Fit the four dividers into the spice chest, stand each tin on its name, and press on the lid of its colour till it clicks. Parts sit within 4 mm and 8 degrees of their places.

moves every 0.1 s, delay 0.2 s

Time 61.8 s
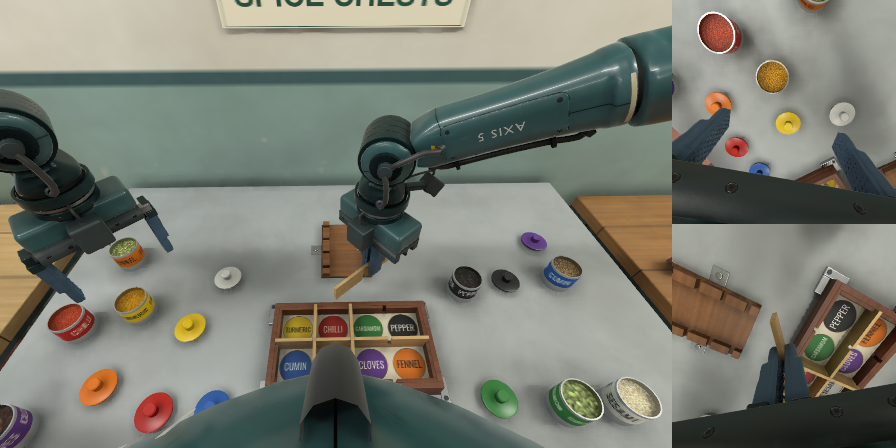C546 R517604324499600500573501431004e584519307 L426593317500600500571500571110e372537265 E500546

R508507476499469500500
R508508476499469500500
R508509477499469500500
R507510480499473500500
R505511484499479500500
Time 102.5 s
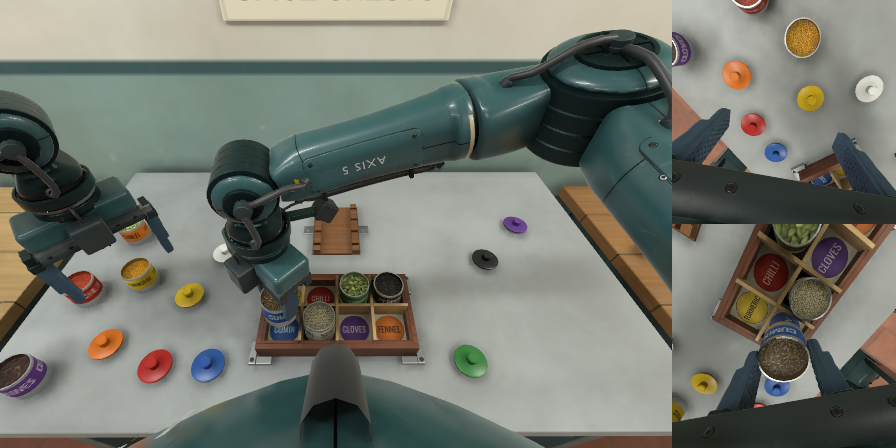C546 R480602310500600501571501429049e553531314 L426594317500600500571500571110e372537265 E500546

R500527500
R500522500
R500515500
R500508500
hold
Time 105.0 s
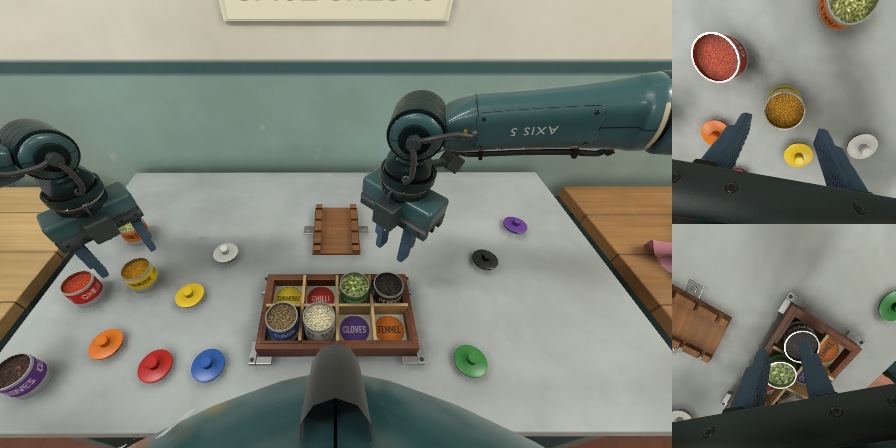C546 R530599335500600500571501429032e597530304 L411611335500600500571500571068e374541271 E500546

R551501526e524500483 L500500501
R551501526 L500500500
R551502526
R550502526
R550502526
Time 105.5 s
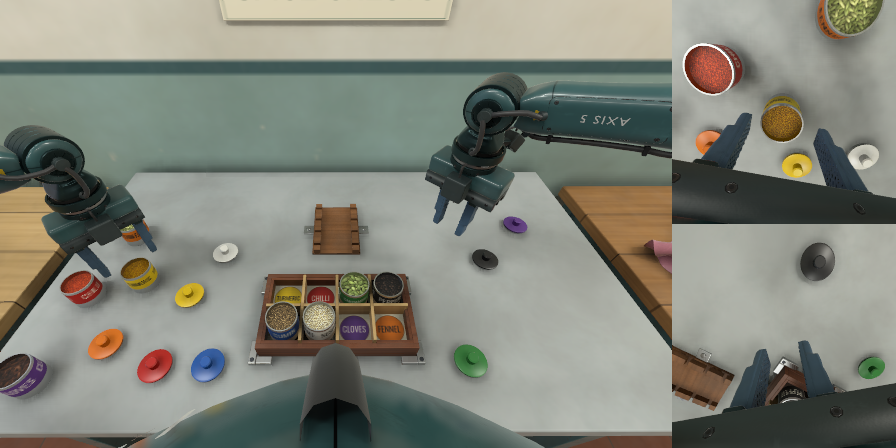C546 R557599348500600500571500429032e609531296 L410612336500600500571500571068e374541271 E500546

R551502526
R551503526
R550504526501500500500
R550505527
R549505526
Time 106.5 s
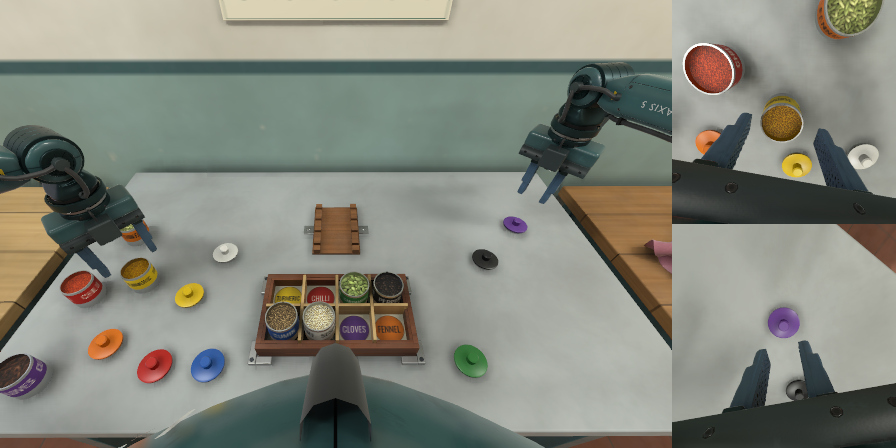C546 R604604372499600501571501429032e609539297 L410612336500600500571500571068e374541271 E500546

hold
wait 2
L501509498
L502517497
L501519497499500500500
L500515499
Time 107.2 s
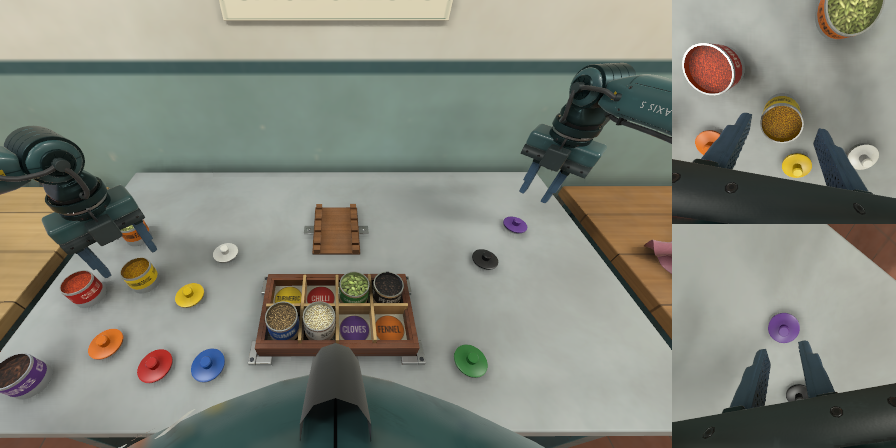C546 R604604372500600501571501429032e609539297 L410614335500600500571500571068e374542271 E500546

L500509500
L500505500
hold
hold
L500500500500500500460
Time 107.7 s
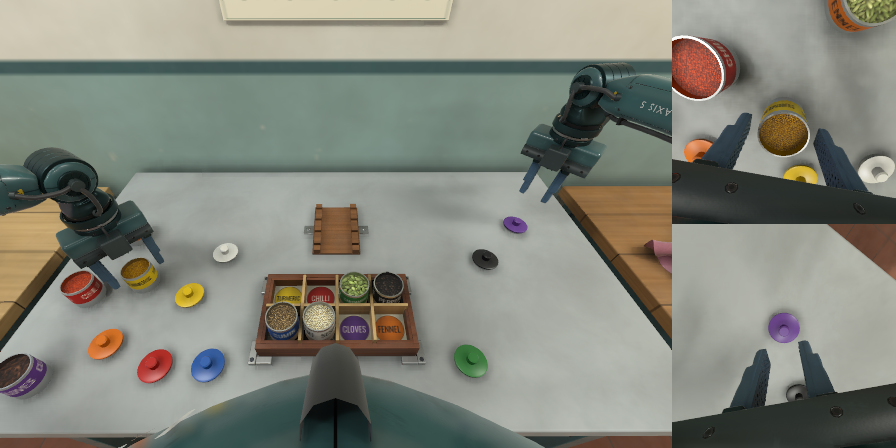C546 R604604372500600501571501429032e609539297 L410620335500600499571500571068e375544272 E500546

L500500500500500500460
L500500500500500500460
L500500500500500500460
L500500500500500500460
L500500500500500500490
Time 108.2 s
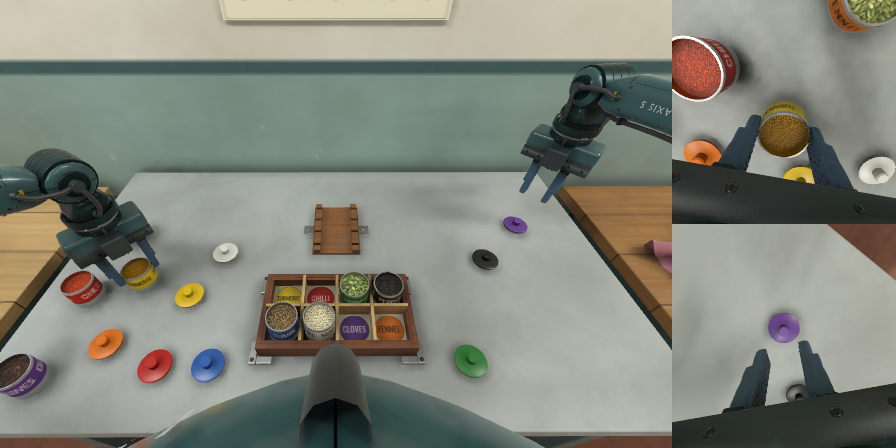C546 R604604372500600501571501429032e609539297 L410620335500600499571500571049e375544272 E500546

L500500500500500500490
L500500500500500500490
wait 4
L503487500
L509475499
R500500500 L523471497e502490505
Re499498500 L537476494e506490512
L546480493e509492517
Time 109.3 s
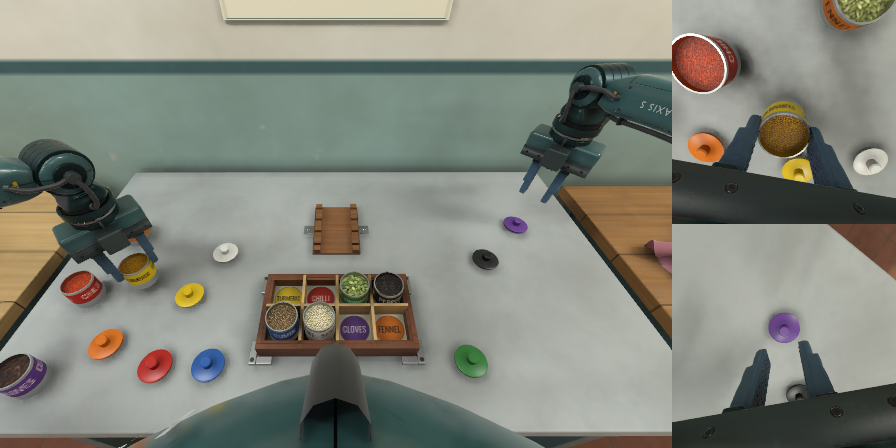C546 R604604372500600501571501429032e609539297 L413613334500600500571500571049e375541273 E500546

L549484492e513495522
L549486493e515494524
L549489493500500500500e517494525
L550490493e522494528
L550491493
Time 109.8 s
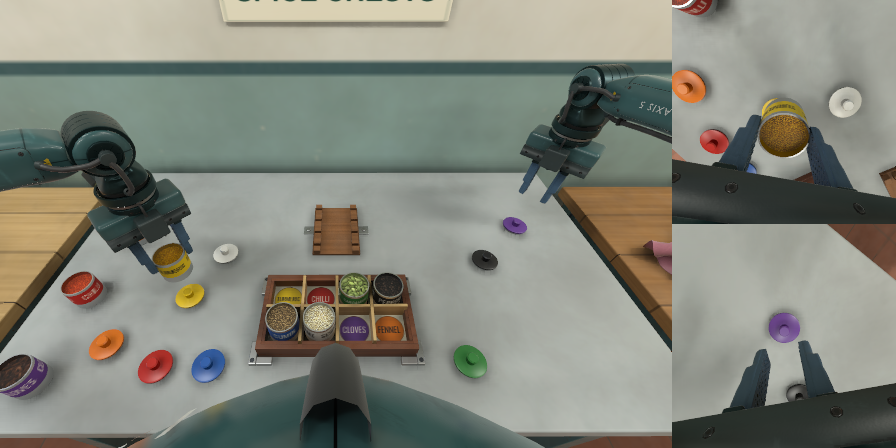C546 R604605372500600501571501429032e608539297 L437605331500600500571500571049e382538284 E500546

L550492493
L549494493
L551496493
L549498493500500500500
L541504494
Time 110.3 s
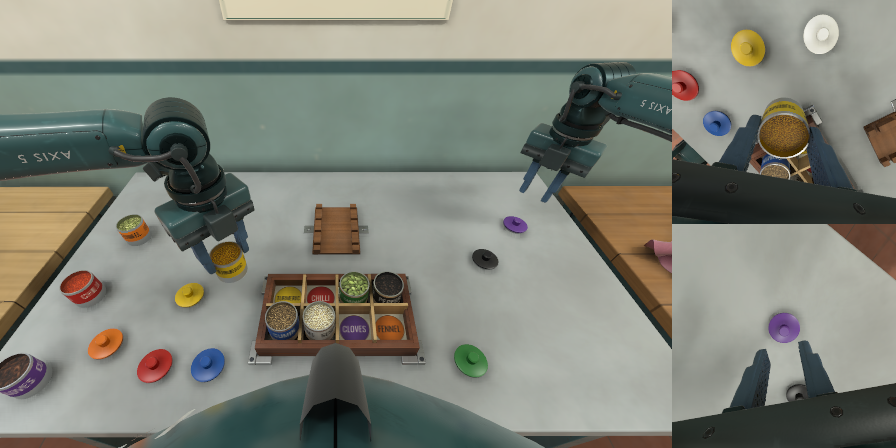C546 R604604372500600501571501429032e608538297 L464600327500600500571500571049e398536299 E500546

L531508496
L517506498
hold
L500500500
hold
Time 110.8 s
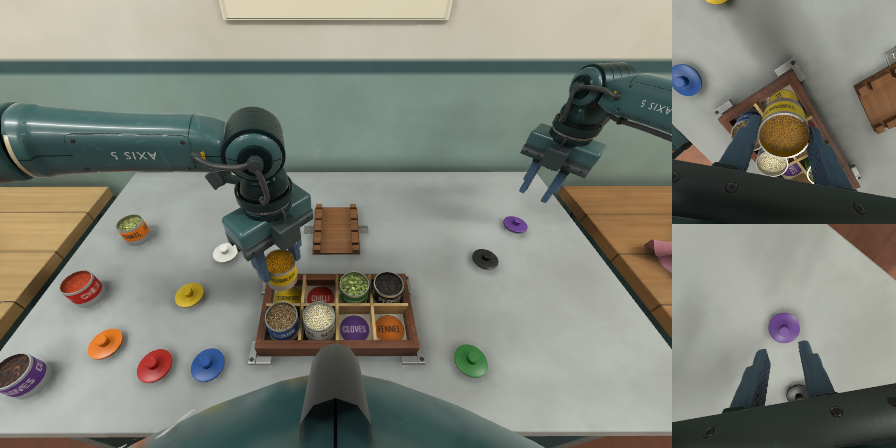C546 R604604372500600501571501429032e608538297 L481602325500600500571500571049e408537306 E500546

L500502500
L501510499e502500501
L501520498e503507502
L501526498501499500500e503513502
L500528499e502514501
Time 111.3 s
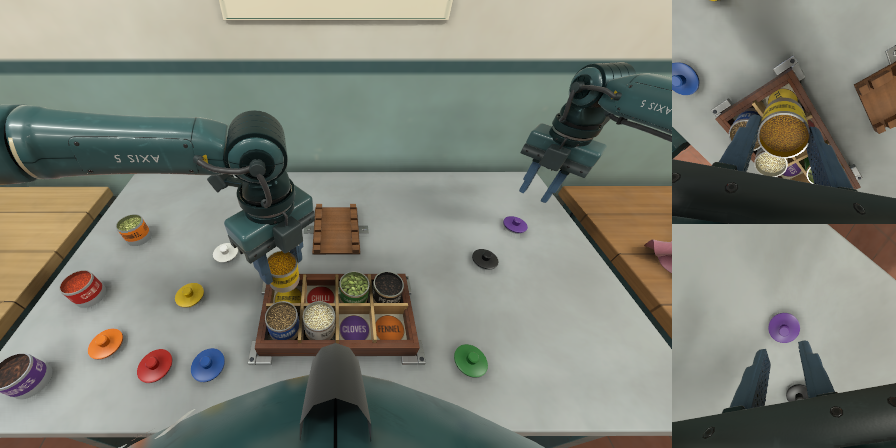C546 R604604372500600501571501429032e608538297 L481605324500600500571500571049e409538307 E500546

L500523500e503512501
L500514500e500507500
L500508500e500504500
L500503500e500502500
hold
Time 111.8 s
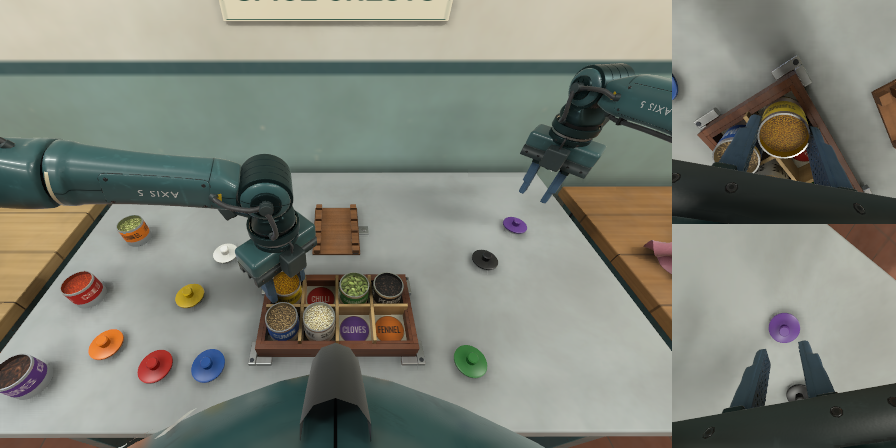C546 R604604372500600501571501429032e608539297 L481617324500600500570500571049e410544307 E500546

hold
L500501500500500500510
L500501500500500500509
hold
hold
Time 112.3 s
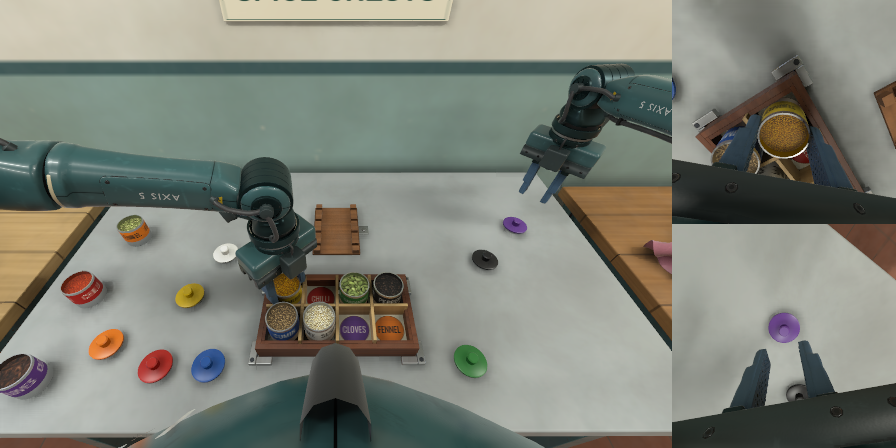C546 R604604372500600501571501429032e608539297 L481617324500600500570500571053e410544307 E500546

L500497500
L500486500
L497473500
L484469501
L468472501500500500510
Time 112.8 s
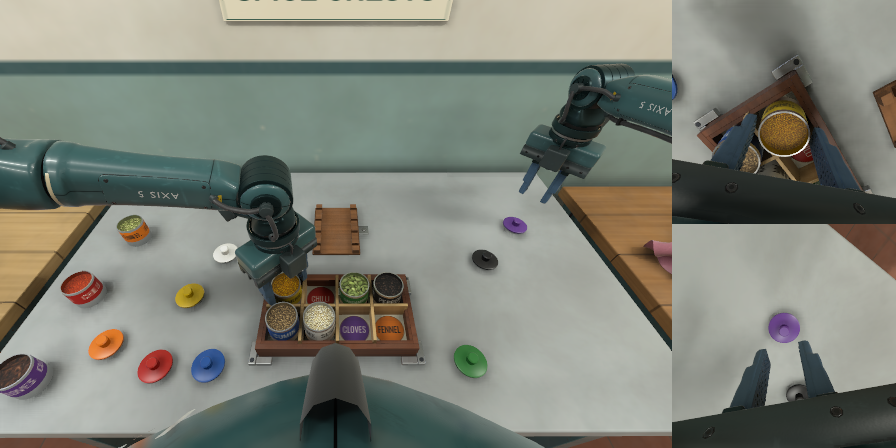C546 R604604372500600501571501429032e608539297 L481613324500600500570500571058e409541307 E500546

L455482502
L449491502
L448497502
L449499502e467498467
L448502502e469500465
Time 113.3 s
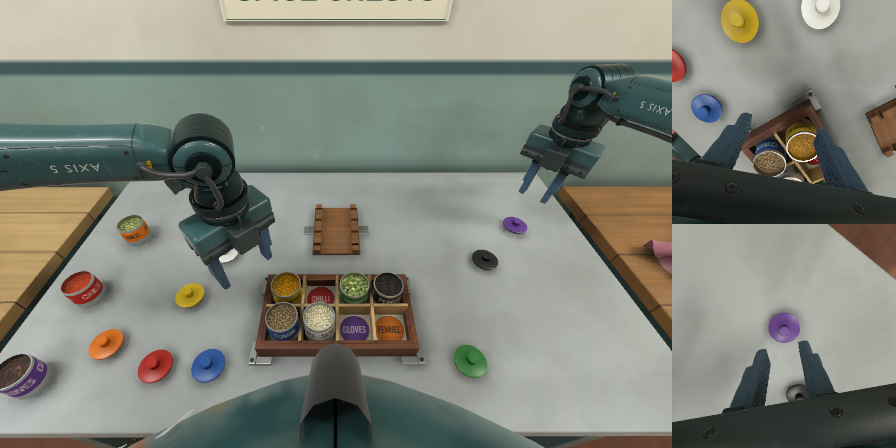C546 R604604372500600501571501429032e608539297 L461603325500600501570499571068e390538293 E500546

L446503502499500500500e471501463
L447505502
L449504503500500500500
L448506502
L447507502
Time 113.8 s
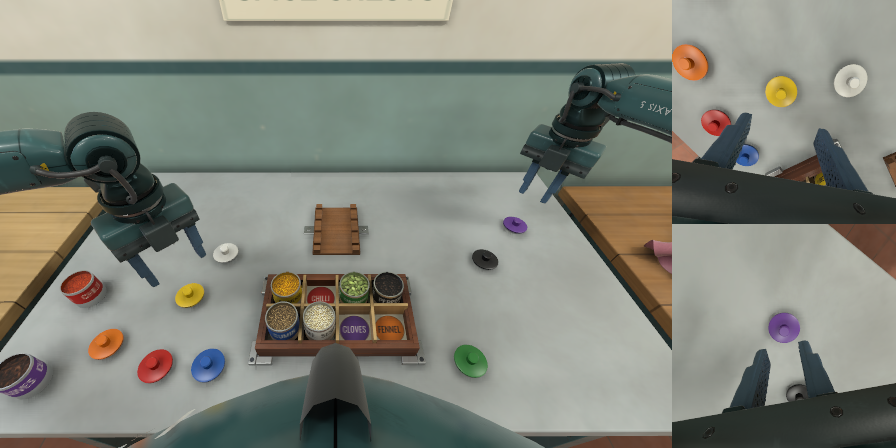C546 R604604372500600501571501429032e608539297 L433604326501600500570500571068e376538275 E500546

L447508502
L448508503
L449509503
L449510502
L456511502
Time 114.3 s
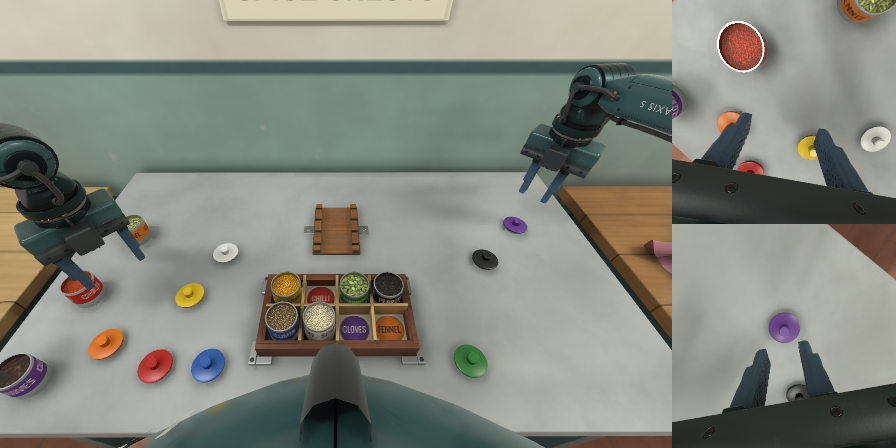C546 R604604372500600501571501429032e608539297 L405608327500600500570500571068e370541261 E500546

L467510502
L481506501
hold
hold
hold
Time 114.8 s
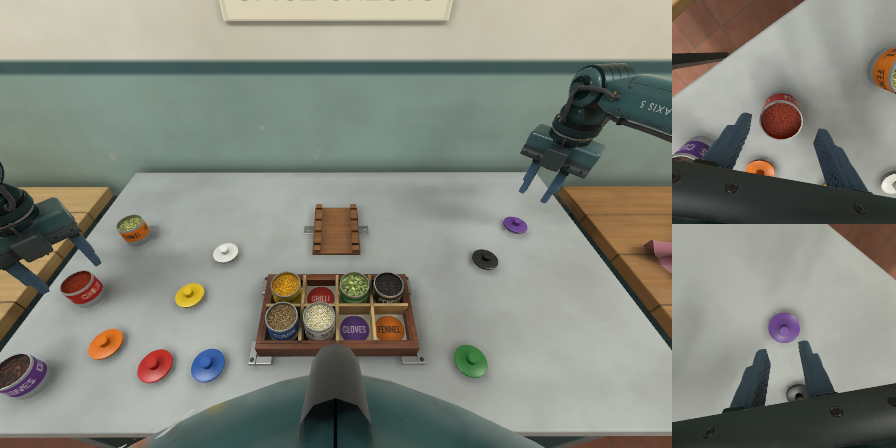C546 R604604372500600501571501429032e608539297 L388612328500600500570500571068e369542257 E500546

hold
L501509499
L501516498
L501518498
L500514499
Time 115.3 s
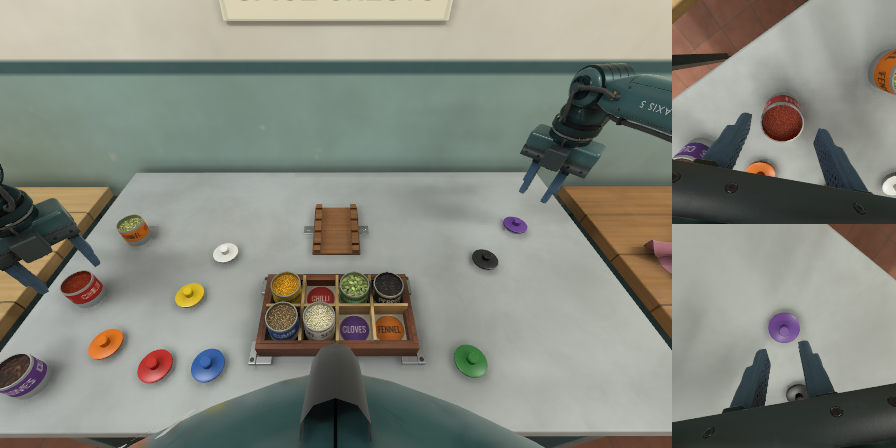C546 R604604372500600501571501429032e608539297 L388615328500600500570500571068e369542257 E500546

L500510500
L500505501
hold
hold
L500500499500500500460
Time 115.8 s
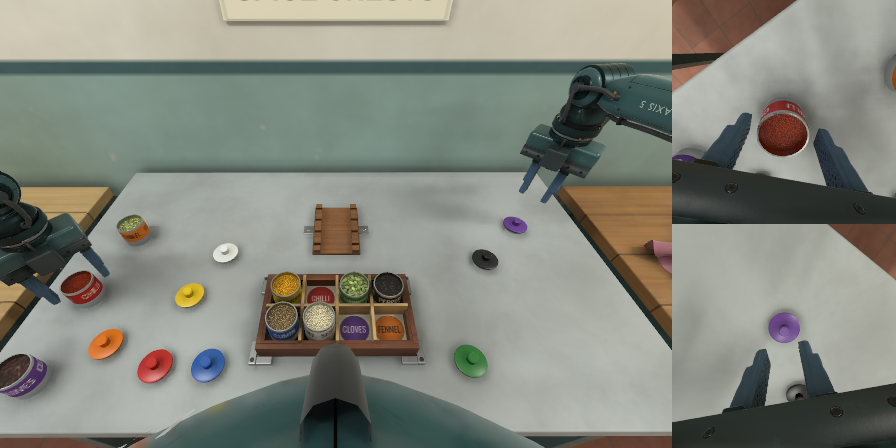C546 R604604372500600501571501429032e608539297 L388620327500600500570500571068e369543258 E500546

L500500499500500500460
L499500500500500500460
L500500500500500500460
L500500500500500500460
L500500500500500500490
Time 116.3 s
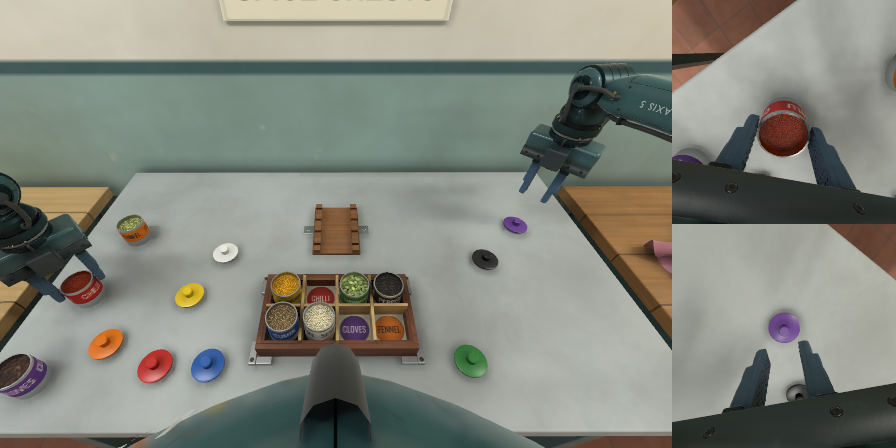C546 R604604372500600501571501429032e608539297 L388620327500600500570500571049e369543258 E500546

L500500500500500500490
L500500500500500500490
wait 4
L503487500
Re499500500 L509474500e499492497
L524469500
L539474499
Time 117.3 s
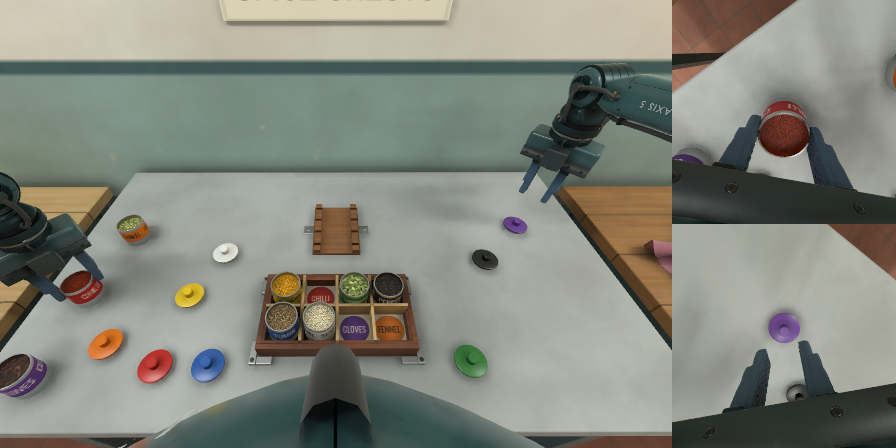C546 R604604372500600501571501429032e608539297 L389617327500600500570500571049e369542257 E500546

L549481498
L551484498
L552488498
L552490499e511494527
L552492498e513491529
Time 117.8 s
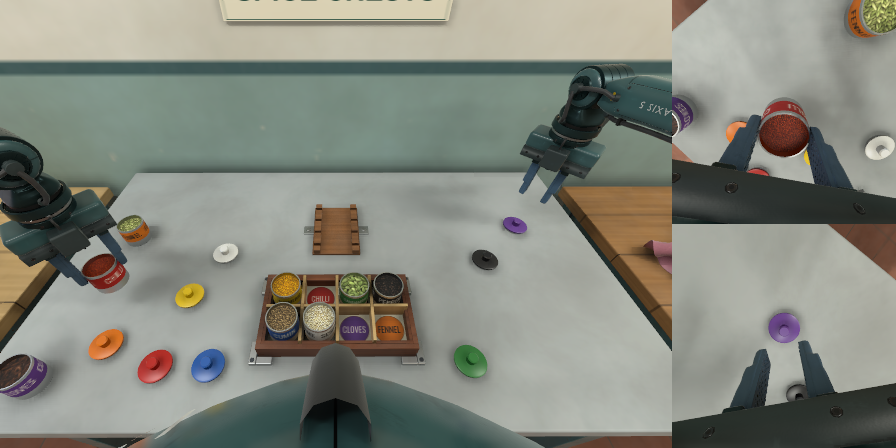C546 R604604372500600501571501429032e608539297 L411605327500600500570500571049e372540265 E500546

L551492498e516492531
L552493498
L552494499500500500500
L552495499
L553496499
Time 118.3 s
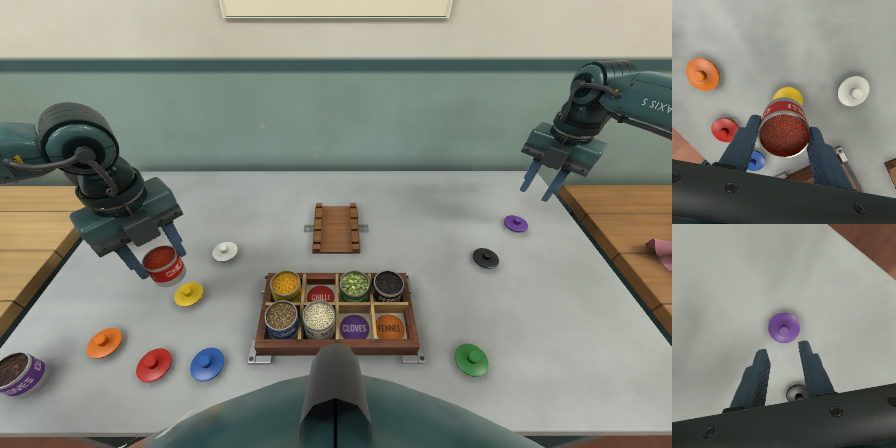C546 R604603372500600501571501429032e608538297 L439600326500600500570500571049e381535282 E500546

L553497498
L553497498
L553498499
L554499499
L553501499e544498527
